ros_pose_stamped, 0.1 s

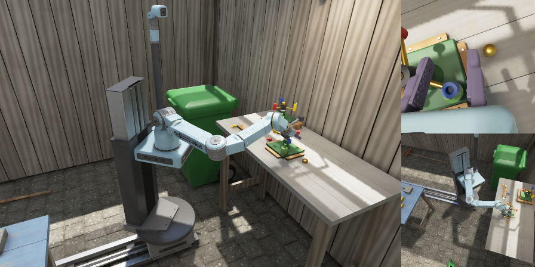R 788 81 143, 71 40 -58, 52 -85 5, 43. Base. Camera 656 -1247 832, -26 84 -48, 96 30 0
pose: {position: {x: 0.7885, y: 0.0812, z: 0.1432}, orientation: {x: -0.853, y: -0.250, z: -0.446, w: 0.103}}
gripper: {position: 0.0430}
base: {forward: 0.0000, left: 0.0000, turn_left: 0.000}

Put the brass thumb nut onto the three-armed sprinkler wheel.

pose: {position: {x: 0.8182, y: 0.0619, z: 0.1237}, orientation: {x: -0.843, y: -0.312, z: -0.418, w: 0.129}}
gripper: {position: 0.0434}
